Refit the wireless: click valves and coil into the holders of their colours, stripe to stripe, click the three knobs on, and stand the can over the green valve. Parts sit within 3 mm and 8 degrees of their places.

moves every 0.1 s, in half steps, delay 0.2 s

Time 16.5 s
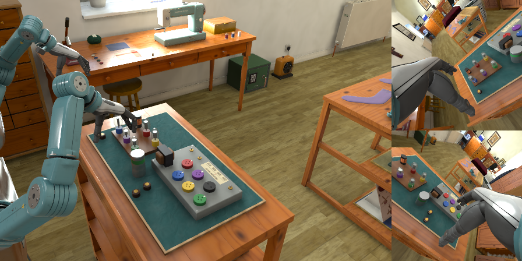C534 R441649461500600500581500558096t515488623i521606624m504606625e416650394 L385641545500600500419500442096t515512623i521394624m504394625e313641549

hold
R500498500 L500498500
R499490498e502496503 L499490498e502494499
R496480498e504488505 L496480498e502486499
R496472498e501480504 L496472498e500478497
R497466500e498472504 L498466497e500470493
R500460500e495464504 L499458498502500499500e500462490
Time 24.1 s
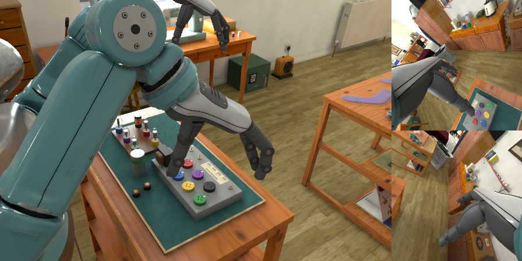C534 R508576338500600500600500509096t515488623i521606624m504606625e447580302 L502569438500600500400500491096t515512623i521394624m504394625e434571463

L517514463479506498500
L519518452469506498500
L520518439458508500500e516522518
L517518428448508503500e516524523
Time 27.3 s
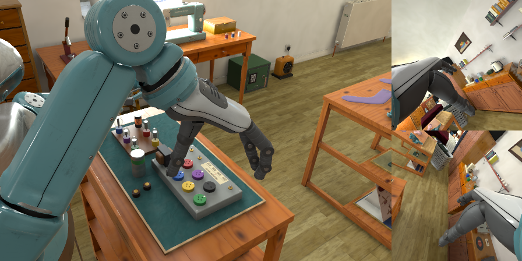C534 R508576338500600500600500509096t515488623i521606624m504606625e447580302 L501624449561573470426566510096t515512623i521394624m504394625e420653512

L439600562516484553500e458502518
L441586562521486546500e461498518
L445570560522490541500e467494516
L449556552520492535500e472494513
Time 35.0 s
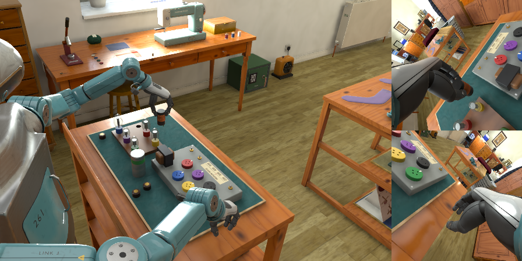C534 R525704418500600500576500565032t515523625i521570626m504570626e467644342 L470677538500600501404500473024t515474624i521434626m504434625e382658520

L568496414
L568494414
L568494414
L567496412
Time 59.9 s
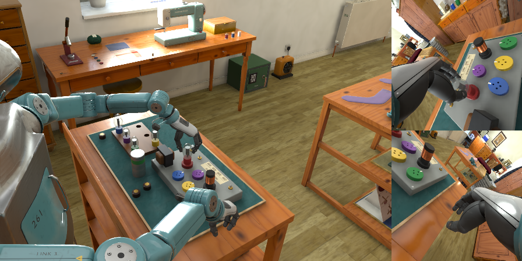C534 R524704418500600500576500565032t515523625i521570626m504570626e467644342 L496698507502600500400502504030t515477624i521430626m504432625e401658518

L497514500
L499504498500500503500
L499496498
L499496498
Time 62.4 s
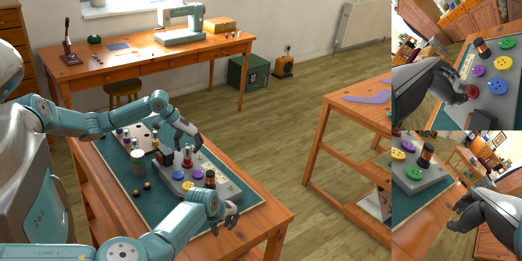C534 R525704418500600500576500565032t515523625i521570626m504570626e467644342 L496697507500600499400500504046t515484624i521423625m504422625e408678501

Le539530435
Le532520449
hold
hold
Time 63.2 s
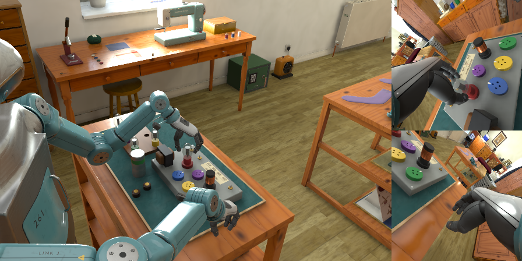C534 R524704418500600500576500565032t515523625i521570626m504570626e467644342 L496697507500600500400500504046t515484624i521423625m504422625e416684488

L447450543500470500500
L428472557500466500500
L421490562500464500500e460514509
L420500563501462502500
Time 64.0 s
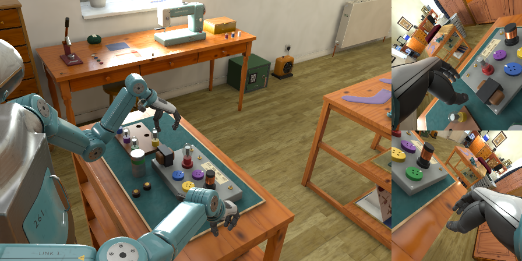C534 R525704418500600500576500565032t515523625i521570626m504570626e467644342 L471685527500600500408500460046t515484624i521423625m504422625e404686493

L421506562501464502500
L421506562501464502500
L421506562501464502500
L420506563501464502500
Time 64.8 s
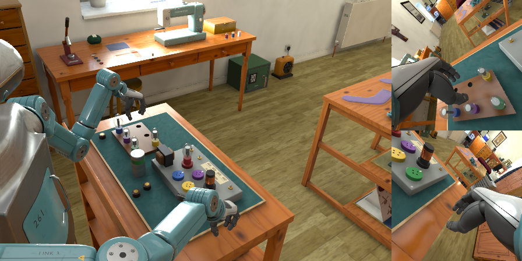C534 R525704418500600500576500565032t515523625i521570626m504570626e467644342 L437687555501600500442500418046t515484624i521423625m504422625e390688495

L425512560501464502500
L440524546501470502500
L459532532501478502500
L479524515500486500500
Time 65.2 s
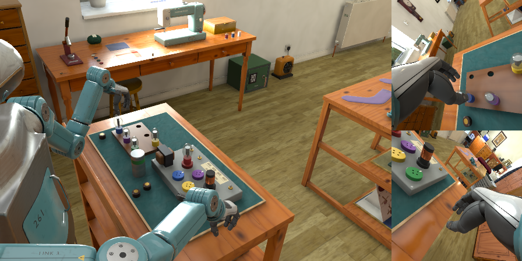C534 R525704418500600500576500565032t515523625i521570626m504570626e467644342 L420689568500600500466500406046t515484624i521423625m504422625e386687497

L495510504
hold
hold
L502514499t500502500i500497500m500498500
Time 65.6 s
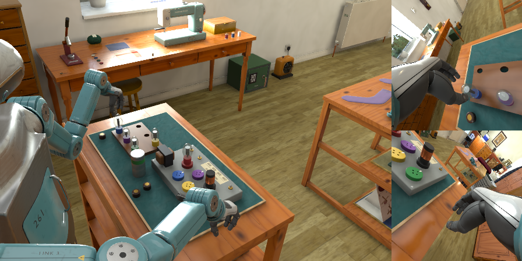C534 R525704418500600500576500565032t515523625i521570626m504570626e467644342 L416694571500600500474500403046t515484624i521423625m504422625e385688496

L502532499
L500544497
L502546499
L500540500
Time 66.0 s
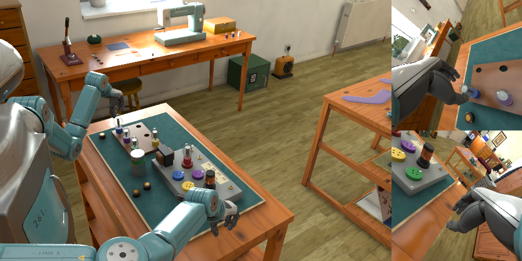C534 R525704418500600500576500565032t515523625i521570626m504570626e467644342 L417698571500600500474500403049t515485624i521421625m504421625e385690493

L500528500
L500514500
hold
hold
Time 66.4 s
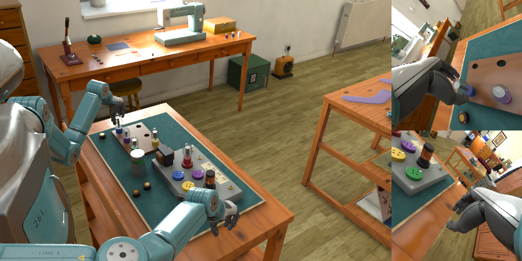C534 R525704418500600500576500565032t515523625i521570626m504570626e467644342 L417705571500600500474500404050t515486624i521420625m504420625e384692490

Lt500497500i500503500m500503500
Lt500491500i500508500m500508500
Lt500488500i500512500m500512500
Lt500488500i500512500m500512500
Lt500499500i500502500m500501500
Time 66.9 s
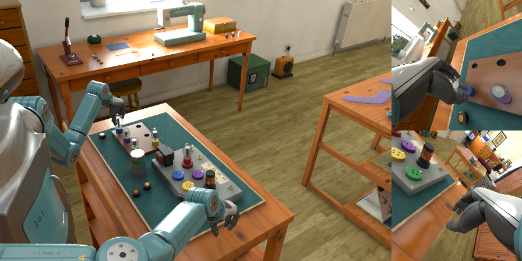C534 R525704418500600500576500565032t515523625i521570626m504570626e467644342 L417705571500600500474500404037t515479624i521427625m504427625e384692490

Lt501493498i500502499m500499499
Lt502485496i499506498m500501498
Lt502480495i499510497m500505498
L500494500500502500500t501483496i499512497
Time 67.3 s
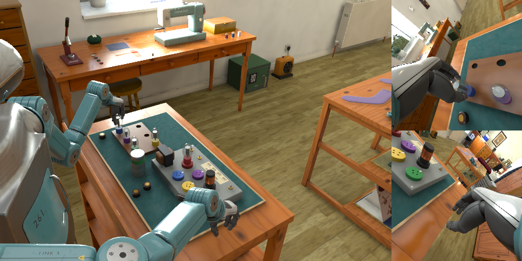C534 R525704418500600500576500565032t515523625i521570626m504570626e467644342 L417705571500600500474500404034t515478624i521428625m504428625e384692490

L500470500500510500500t501482496i500514497m501508498
L502442499500522500500
L509420491500542500500
L516412481500558500500t501481495
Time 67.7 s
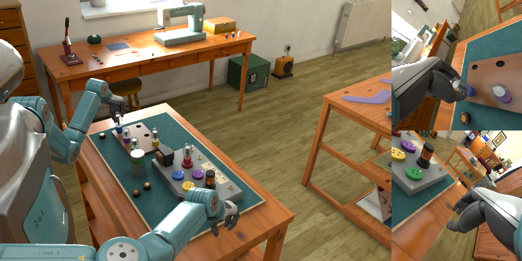C534 R525704418500600500576500565032t515523625i521570626m504570626e467644342 L417699570500600500466500406033t515477624i521429625m504429625e383690493

L530418466500564500500
L544432451500566500500
L555452440500568500500e486472528
L562470433500568500500e464472526
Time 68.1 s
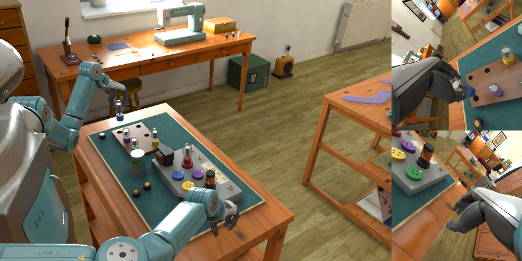C534 R524704418500600500576500565032t515523625i521570626m504570626e467644342 L423682563500600500428500431033t515477624i522429625m504429625e382683502

L563484427497566500500e456470524
L565494426497566500500e457464526
L568496426499566498500e467458529
L566498425497566500500e493464527
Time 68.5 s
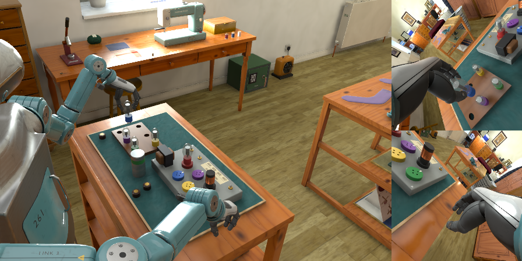C534 R524704418500600500576500565032t515523625i521570626m504570626e467644342 L434678550499600501405500468033t515477624i522429625m504429625e376678506

L566498425496566498500
L568496426496566498500
L568496426499566498500
L568496426499566498500
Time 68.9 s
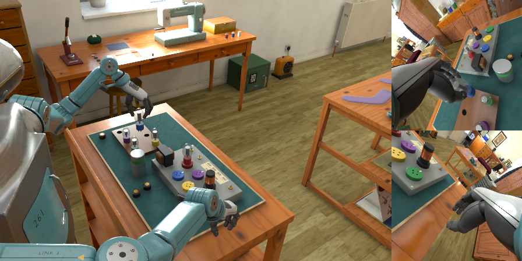C534 R525704418500600500576500565032t515523625i521570626m504570626e467644342 L450677532499600500403499523033t515477624i522429625m504429625e376669514

L568496426499566498500
L568496426499566498500
L568496426497566500500e580464511
L568496426497566500500e598480496
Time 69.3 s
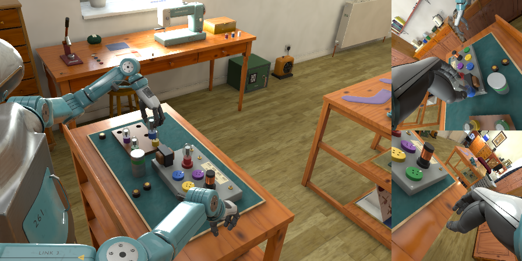C534 R525704418500600500576500565032t515523625i521570626m504570626e467644342 L462676518499600501421499562033t515477624i522429625m504429625e384662518

L568496426499566498500e607484484
L568500426499566498500e605476478
L566510428499566498500e602472471
L561522434499562498500e593474465
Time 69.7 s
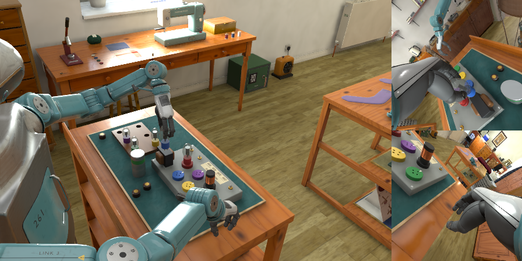C534 R525704418500600500576500565032t515523625i521570626m504570626e467644342 L477675502499600500461500592033t515477624i522429625m504429625e404656518

L542538452500552497500e567484469
L522548476502538499500e538498475
L507534493500520500500
Lt503481495
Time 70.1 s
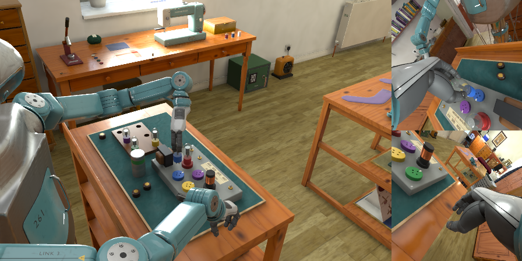C534 R525704418500600500576500565032t515523625i521570626m504570626e467644342 L488683490500600500505500600033t515477624i522429625m504429625e425651509

hold
hold
L498514501
L498530501500498500500
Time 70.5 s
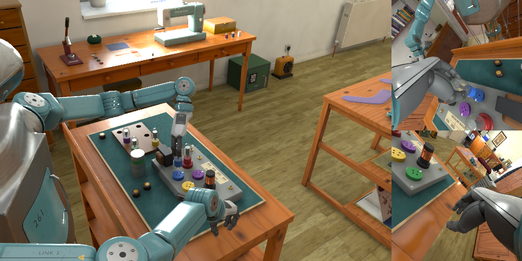C534 R525704418500600500576500565032t515523625i521570626m504570626e467644342 L488684490500600500508500600033t516477624i522429625m504429625e426652509

L498538501
L497536500500498500500
L499528498
L500520500
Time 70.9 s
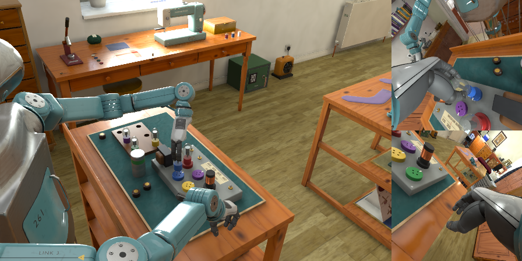C534 R525704418500600500576500565032t515523625i521570626m504570626e467644342 L487691490500600500507500600033t516477624i522429625m504429625e425654509

L500512500
hold
hold
hold
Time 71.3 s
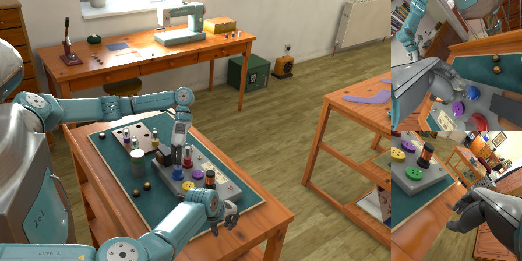C534 R525704418500600500576500565032t515523625i521570626m504570626e467644342 L487694490500600500506500600033t516477624i522429625m504429625e424656508

L500508500t501473492i499518495m500509498
L500518500t502471491i499519494m500509497
L500522500t502470490i498520494m500510497
L498522501
L498528501
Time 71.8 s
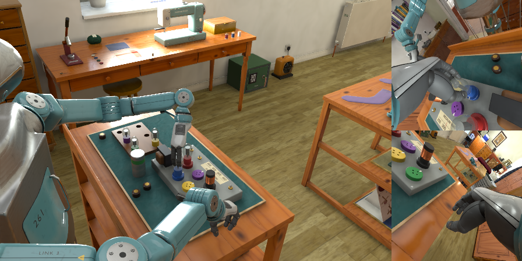C534 R525704418500600500576500565032t515523625i521570626m504570626e467644342 L487696490500600500506500600032t515477624i522429625m504429625e424656508

L501532502
L501532502501500502500
hold
hold
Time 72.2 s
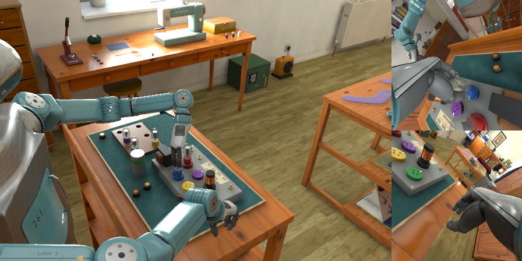C534 R524704418500600500576500565032t515523625i521570626m504570626e467644342 L487697490501600499506501600032t515477624i520429625m503430624e424657508

L500520503
L498510501
L500502503
L500494503
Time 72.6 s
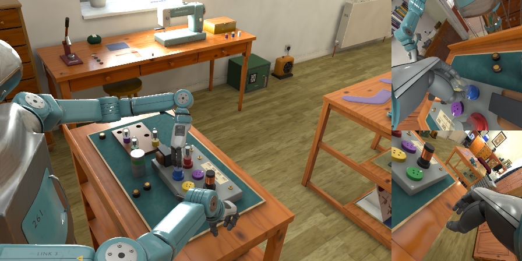C534 R524704418500600500576500565032t515523625i521570626m504570626e467644342 L487696490500600500506500600032t515477624i520430625m503430625e424657508

L498494501
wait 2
L500498500t502485497i500510498m501506499
L500500500t501500500i500501500m500501500
Lt500501500i500499500m500499500
Lt500501500i500498500m500498500
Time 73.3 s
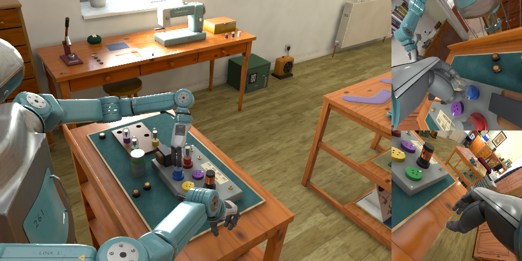C534 R525704418500600500576500565032t515523625i521570626m504570626e467644342 L487696490500600500506500600035t515479624i521428625m503429626e424657508

Lt500501500i500498500m500498500
Lt500502500i500498500m500497500
Lt500507500i500493500m500493500
Lt500506500i500494500m501494500
Lt501504500i500497500m501497500e505518486
Le508530477
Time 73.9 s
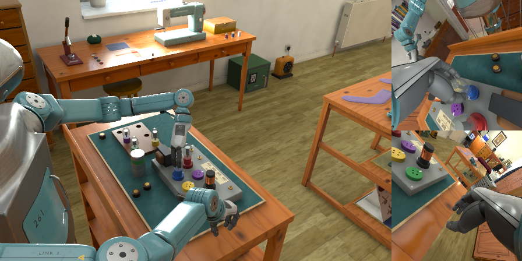C534 R525704418500600500576500565032t515523625i521570626m504570626e467644342 L487696490500600500506500600047t514484624i521421625m503422626e424656508

Le510530476
Le511526475
Le513526473
hold
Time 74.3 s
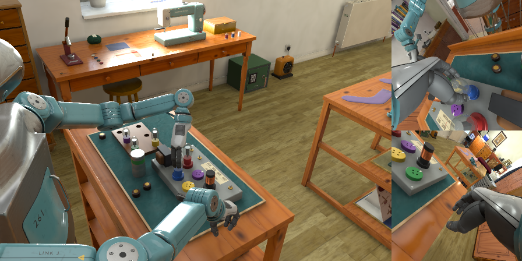C534 R525704418500600500576500565032t515523625i521570626m504570626e467644342 L487696490500600500506500600048t515485624i521421625m504421626e426663503

hold
hold
hold
L500472500e501484509
L496446505500498500500e496468525
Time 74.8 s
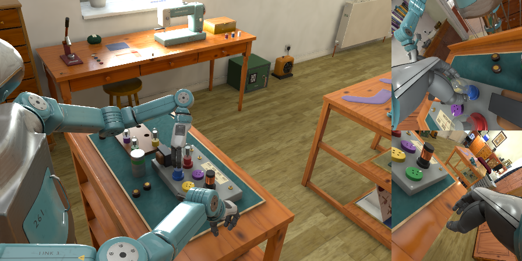C534 R525704418500600500576500565032t515523625i521570626m504570626e467644342 L487696490500600500506500600048t515485624i521421625m504421626e426664501

L476442525500494500500e470460547
L451456545500492500500e443462561
L435478560498490501500e425472557
L428500564498490501500
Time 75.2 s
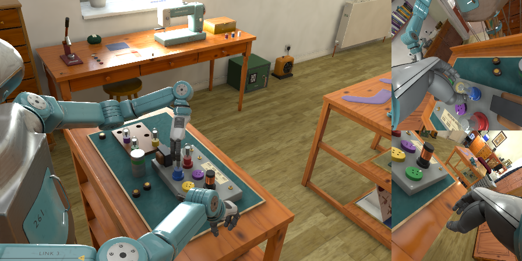C534 R525704418500600500576500565032t515523625i521570626m504570626e467644342 L484686493500600501503499600048t515485624i521421625m504421626e420657510

L428510567500490500500
L429516566500490500500
L429516566500490500500
L428516564500490500500
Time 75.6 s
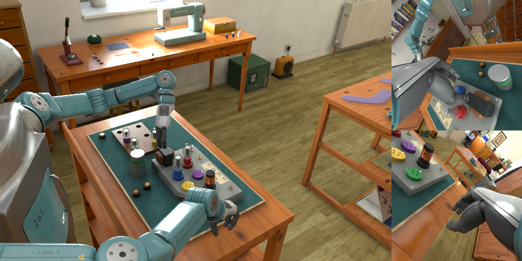C534 R525704418500600500576500565032t515523625i521570626m504570626e467644342 L469686507500600500496500600048t515485624i521421625m504421626e403653519

L428518564498490501500
L429518566498490501500
L429520566501490502500
L431524562501490502500
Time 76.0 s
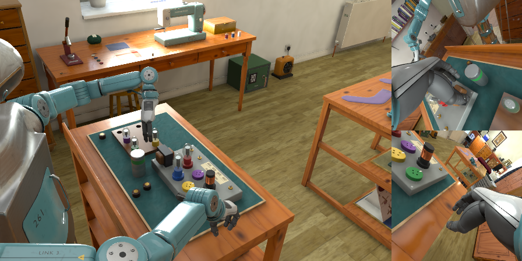C534 R524704418500600500576500565032t515523625i521570626m504570626e467644342 L453690522500600499488501599048t515485624i521421625m504421626e387646524

L445534547501492502500e467504499
L463540531501494502500e480512497
L483526515
L495510504
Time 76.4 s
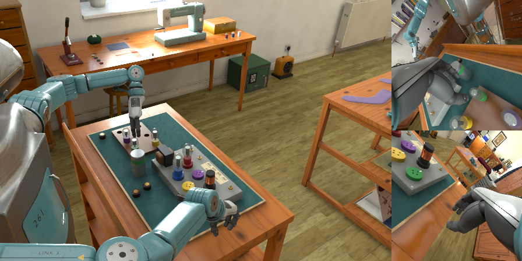C534 R524704418500600500576500565032t515523625i521570626m504570626e467644342 L441696533500600500481500598048t515485624i521421625m504421626e379646524

hold
hold
L500512500t500497500i500503500m500502500
L502526499t500494500
